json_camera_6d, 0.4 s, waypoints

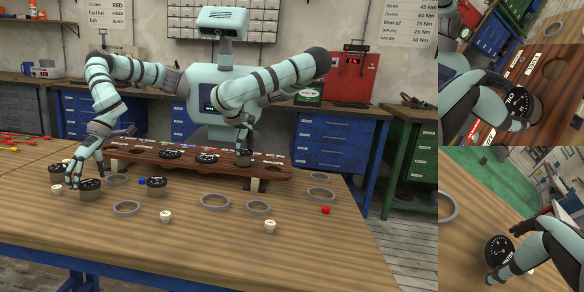R -342 87 766, -6 95 30, -45 24 -86, 78, tips 13 -5 105, 20 85 106, 5 86 106. L 76 14 908, -5 95 31, -53 24 -82, 50, tips 12 -8 105, 21 -71 105, 5 -71 105. Base. Camera 390, 6 -95 -30
{"right": {"position": [-0.342, 0.087, 0.766], "rotation": [0.889, 0.186, -0.418, -0.454, 0.243, -0.857], "gripper": 0.078, "thumb": [0.013, -0.005, 0.105], "index": [0.020, 0.085, 0.106], "middle": [0.005, 0.086, 0.106]}, "left": {"position": [0.076, 0.014, 0.908], "rotation": [0.847, 0.203, -0.491, -0.529, 0.236, -0.815], "gripper": 0.050, "thumb": [0.012, -0.008, 0.105], "index": [0.021, -0.071, 0.105], "middle": [0.005, -0.071, 0.105]}, "base": [0.000, 0.000, 0.000]}

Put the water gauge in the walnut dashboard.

{"right": {"position": [-0.343, 0.095, 0.768], "rotation": [0.889, 0.184, -0.419, -0.454, 0.242, -0.858], "gripper": 0.078, "thumb": [0.013, -0.006, 0.104], "index": [0.020, 0.085, 0.106], "middle": [0.005, 0.085, 0.106]}, "left": {"position": [0.075, 0.043, 0.917], "rotation": [0.847, 0.201, -0.492, -0.529, 0.229, -0.817], "gripper": 0.036, "thumb": [0.015, -0.039, 0.098], "index": [0.019, -0.054, 0.103], "middle": [0.005, -0.055, 0.101]}, "base": [0.000, 0.000, 0.000]}
